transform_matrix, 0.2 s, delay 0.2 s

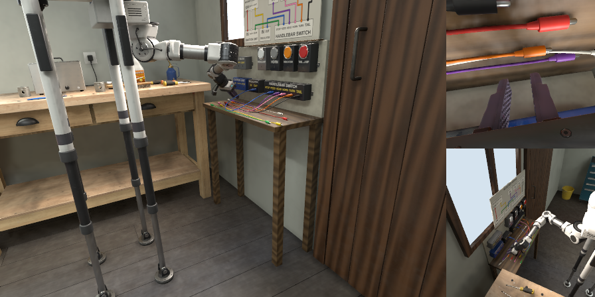R 799 160 807, 69 11 -71, -16 99 0, 25. Base. Camera -112 -1271 1061, 46 82 -33, 86 -50 -5
matrix: -0.706 -0.155 0.691 0.799 -0.108 0.988 0.112 0.160 -0.700 0.005 -0.714 0.807; gripper: 0.025
base: 0.000 0.000 0.000

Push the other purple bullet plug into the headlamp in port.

matrix: -0.707 -0.431 0.560 0.794 -0.331 0.902 0.277 0.180 -0.625 0.010 -0.781 0.826; gripper: 0.032
